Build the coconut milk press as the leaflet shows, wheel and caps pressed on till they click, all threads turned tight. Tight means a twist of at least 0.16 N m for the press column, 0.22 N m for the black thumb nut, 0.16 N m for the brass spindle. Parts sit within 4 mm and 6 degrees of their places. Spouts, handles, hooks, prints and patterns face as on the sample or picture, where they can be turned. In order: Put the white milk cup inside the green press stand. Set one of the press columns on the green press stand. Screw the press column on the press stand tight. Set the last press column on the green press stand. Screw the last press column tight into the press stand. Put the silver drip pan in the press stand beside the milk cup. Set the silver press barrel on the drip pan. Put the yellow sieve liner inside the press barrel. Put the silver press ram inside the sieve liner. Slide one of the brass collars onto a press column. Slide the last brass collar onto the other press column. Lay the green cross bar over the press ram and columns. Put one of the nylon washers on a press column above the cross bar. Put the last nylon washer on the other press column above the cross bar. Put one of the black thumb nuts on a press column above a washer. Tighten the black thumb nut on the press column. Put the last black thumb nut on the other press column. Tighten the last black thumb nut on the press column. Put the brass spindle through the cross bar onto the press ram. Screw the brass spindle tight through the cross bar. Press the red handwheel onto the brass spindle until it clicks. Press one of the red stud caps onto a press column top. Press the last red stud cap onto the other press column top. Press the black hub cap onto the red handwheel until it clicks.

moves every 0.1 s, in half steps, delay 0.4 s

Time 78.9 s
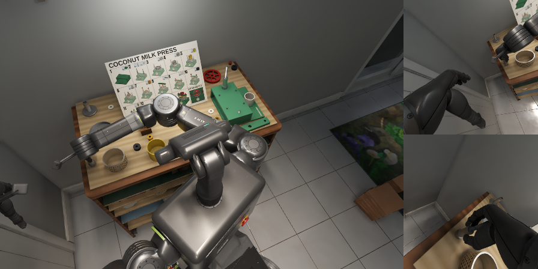C556 R384724372500600500432500573018t515528625i524561626m507562625r490540566l479539560e471671393 L378663302500600500560500420096t515512623i521394624m504394625r487393622l472396602e401662221

R502482501t501513496i499494498m499494497r500500497
R504470500500498500500t501514496i499493498m499492497r500500497l501500497
R506452501500488500500t502516494i499492497m500491496
R508438502500476500500t502518494i499491497r500500497l500500498
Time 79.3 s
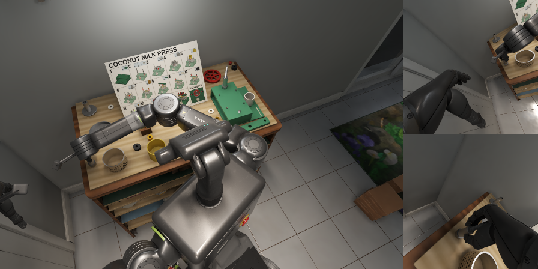C556 R384724372500600500432500573015t515531624i523561625m507561625r491540564l479539558e471671393 L378663302500600500560500420096t515512623i521394624m504394625r487393622l472396602e401662221

R513444505500466500500t502519494m500490496r499500497l500500498
R517458503499462502500l500500498
R520470505499460502500r500501498l500501498
R520474505500458500500e531494537
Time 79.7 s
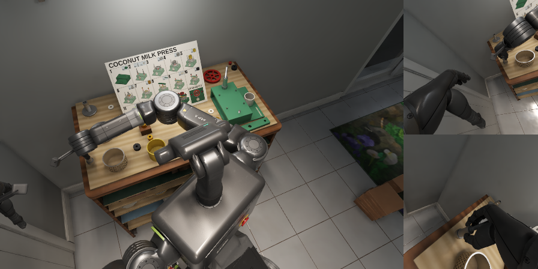C556 R384717372500600500427500569014t515532624i524561625m506561625r491540561l480539555e472669394 L377663302500600500560500420096t515512623i521394624m504394625r487393622l472396602e401662221

R522476506500456500500e529490534
R525476505500452500500m499490495r499501499l500501499
R528480508500452500500
R528482508500452500500
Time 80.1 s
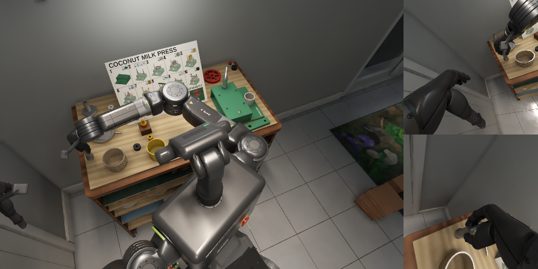C556 R388708373500600500409500541014t515532624i524561625m507561625r491540558l479540552e479665404 L378663302500600500560500420096t515512623i521394624m504394625r487393622l472396602e401662221

R531482507500448500500t501518494r500501499l500501499
R535482507498444499500
R538482511498440499500
R539484512500436500500r500502499
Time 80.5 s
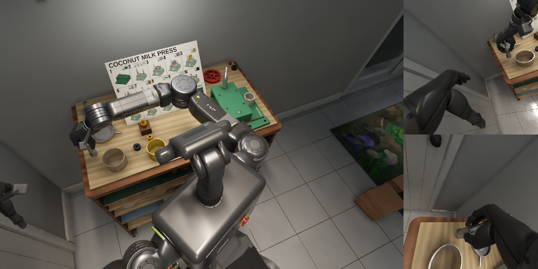C556 R393704374500600501400500507014t515532624i524561625m506561625r490541557l479541552e486666411 L378663302500600500560500420096t515512623i521394624m504394625r487393622l472396602e401662221

R542486511499434502500
R543488510500432500500
R544488512500430500500e503512502
R544488512500428500500e495506497
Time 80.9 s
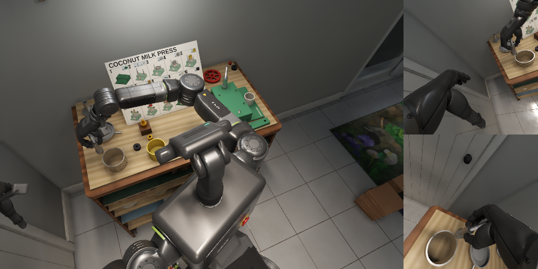C556 R400701376500600500407500463014t515532624i524561625m506561625r490542556l478542551e492670417 L378663302500600500560500420096t515512623i521394624m504394625r487393622l472396602e401662221

R544488512500428500500e491504492
R545490511500430500500e484502488
R545490511502430501500e479498485
R547492512503428499500e478496482
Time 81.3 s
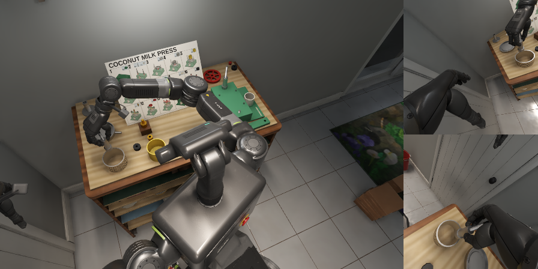C556 R408700378500600500433500426014t515532624i524561625m506561625r490543556l478542551e494673418 L378663302500600500560500420096t515512623i521394624m504394625r487393622l472396602e401662221

R545492511501428498500e475486480
R545492511501428498500e486472485
R550492514501432498500e495460492
R556494515501438498500e506454501
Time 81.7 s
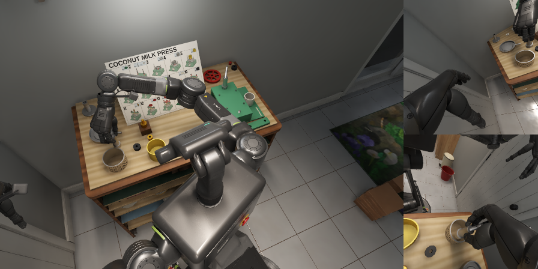C556 R419698381499600500486500401014t515532624i524561625m506561625r490543556l478542551e491674415 L378663302500600500560500420096t515512623i521394624m504394625r487393622l472396602e401662221

R556502515500452500500e521464512
R550510514500470500500e526482518
R533514511501486498500e516496512
R516516505e510504506
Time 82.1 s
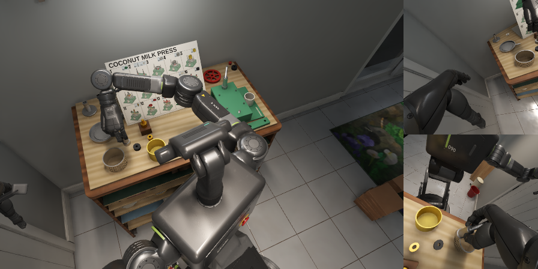C556 R427697383500600499531500405014t515532624i524561625m506561625r490543556l478542551e489669414 L377663302500600500560500420096t515512623i521394624m504394625r487393622l472396602e401662221

R505510499
R503502499500500500500
hold
R504496500
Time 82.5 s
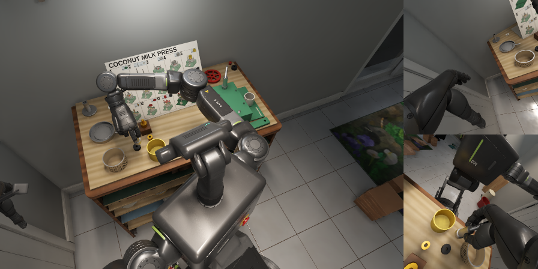C556 R436700386500600500549500413014t515532624i524561625m506561625r490543556l478542551e494664417 L378663302500600500560500420096t515512623i521394624m504394625r487393622l472396602e401662221

hold
B500499493
B500497481
B500494468
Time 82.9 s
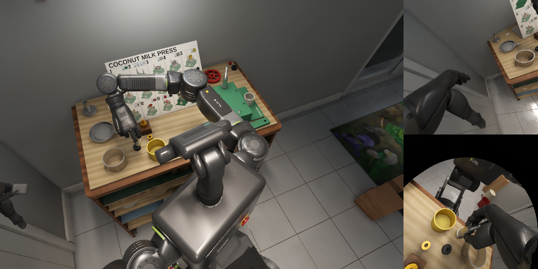C556 R436701385500600500549500413014t515532624i524561625m506561625r490543556l478542551e494665418 L377663302500600500560500420096t515512623i521394624m504394625r487393622l472396602e401662221

B499491456
Rt500518494i498491497 B499489446
B499488437
B499487429
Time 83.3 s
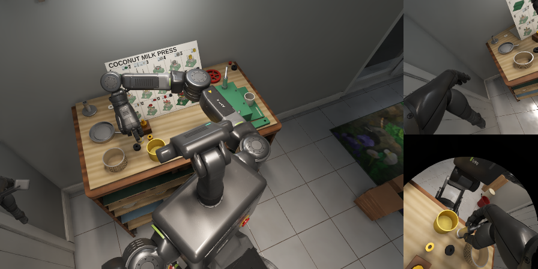C556 R441701390500600500544500410014t515532624i524561625m506561625r490543556l478542551e501665419 L378663309500600500556500417096t515512623i521394624m504394625r487393622l472396602e398662228

B499487426
B499486426
B499486425
B499487429
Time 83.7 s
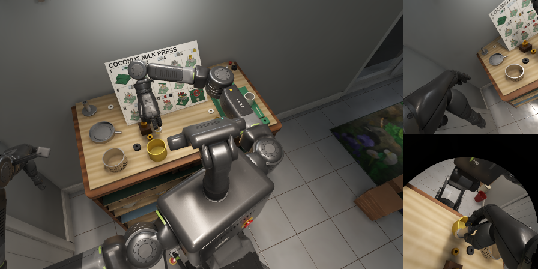C556 R462701405500600500527500404014t515532624i523560625m506561625r490543556l478542551e526665422 L385663337500600500540500408096t515512623i521394624m504394625r487393622l472396602e389662253

B499488434
B499489443
B499491453
B500494464
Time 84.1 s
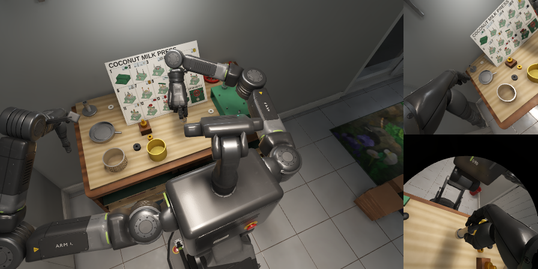C556 R489701417500600500505500400014t515532624i523560625m506561625r490543556l478542551e556665419 L399663368500600500518500402096t515512623i521394624m504394625r487393622l472396602e385662285

B500496477
B500498489
hold
hold
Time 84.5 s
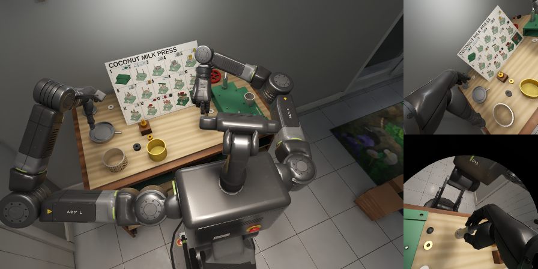C556 R507701420500600500491500400014t515532624i523560625m506561625r490543556l478542551e572665415 L412663384499600500505500400096t515512623i521394624m504394625r487393622l472396602e385662302

hold
hold
hold
R511496502
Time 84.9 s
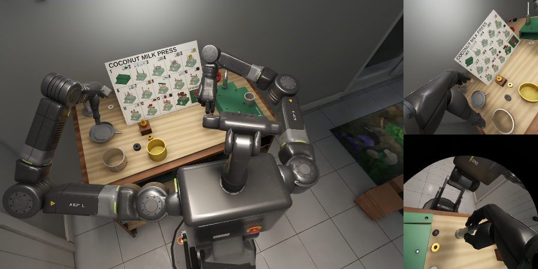C556 R511701421500600500488500401014t515532624i523560625m506561625r490543556l478542551e577665413 L414663388500600500502500400096t515512623i521394624m504394625r487393622l472396602e386662308

R523494504
R540492510
R560490517
R576488525e555486493
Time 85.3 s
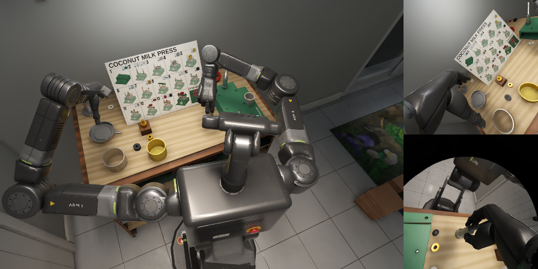C556 R511701421500600500488500401014t515532624i523560625m506561625r490543556l478542551e577665413 L414663388500600500502500400096t515512623i521394624m504394625r487393622l472396602e386662308

R586488528e560472489
R590488528e558480488
R588490527e556476485
R574496524e542482488
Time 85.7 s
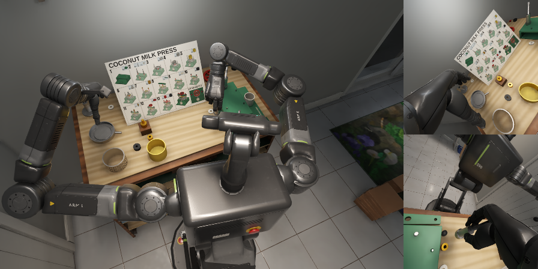C556 R521700424500600500488500401014t515532624i523560625m506561625r490543556l478542551e583665412 L414663388500600500502500400096t515512623i521394624m504394625r487393622l472396602e386662308

R557498518e531494491
R538506511e519504495
R520504505
R507502500m500489495
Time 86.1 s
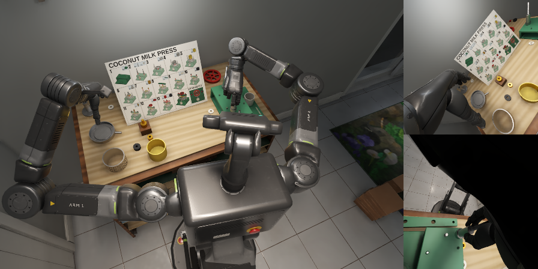C556 R539698431500600500488500401014t515532624i523560625m506561625r490543556l478542551e596660410 L414663388500600500502500400096t515512623i521394624m504394625r487393622l472396602e386662308

hold
hold
hold
hold
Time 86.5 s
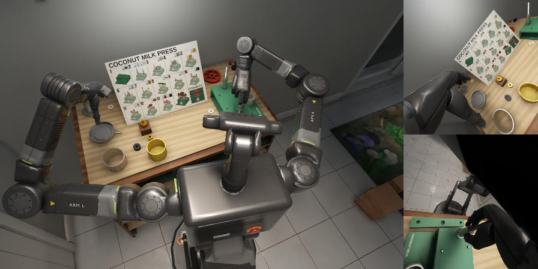C556 R546700433500600499488499401014t515532624i523560625m506561625r490543556l478542551e601660408 L414663388500600500502500400096t515512623i521394624m504394625r487393622l472396602e386662308

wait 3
R504502498
R502508497501500503500
R502510497
R502510497
R504510498499500502500
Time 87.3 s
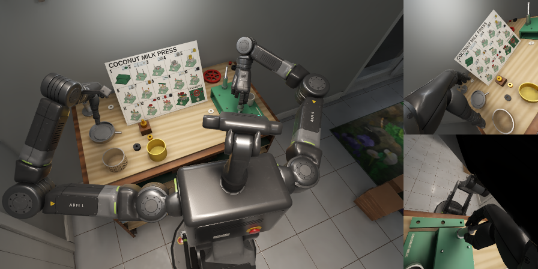C556 R546700433500600500488500401014t515532624i523560625m506561625r490543556l478542551e601660408 L414663388500600500502500400096t515512623i521394624m504394625r487393622l472396602e386662308

R503510499
R503508499
R501504498
R502502497
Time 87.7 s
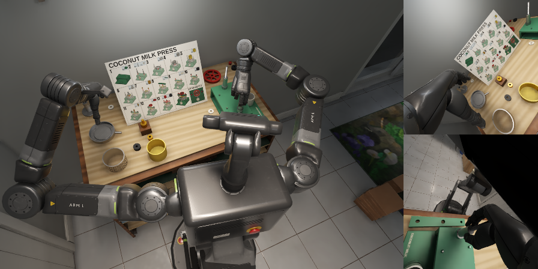C556 R546703433499600500488500401014t515532624i523560625m506561625r490543556l478542551e602662408 L414663388500600500502500400096t515512623i521394624m504394625r487393622l472396602e386662308

hold
hold
hold
hold
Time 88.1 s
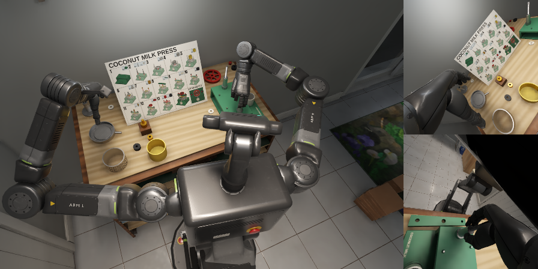C556 R546705433498600499488499401014t515532624i523560625m506561625r490543556l478542551e602663408 L414663388500600500502500400096t515512623i521394624m504394625r487393622l472396602e386662308

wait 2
R503500499501512498500t501519493m499489494
R503500499502528497500
R504502500501560498500e545496483
R504502500500588500500
R504500500502600501500
